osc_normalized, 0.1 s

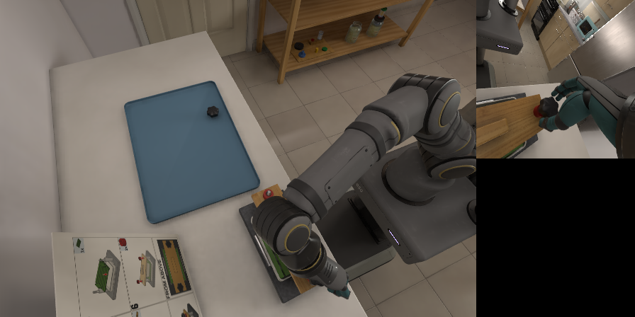R 468 111 137, 1 1 -100, -57 82 1, 47, tips 12 9 105, 20 69 106, 6 69 105. Base. Camera 631 92 674, -20 -45 -87, -92 38 1

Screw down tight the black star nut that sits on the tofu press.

[-0.002, -0.001, 0.001, 0.001, 0.003, 0.218, 0.07, 0.000, -0.042, 0.000, 0.000, 0.029, 0.000, 0.000, 0.033, 0.000, 0.000, 0.000, 0.000]
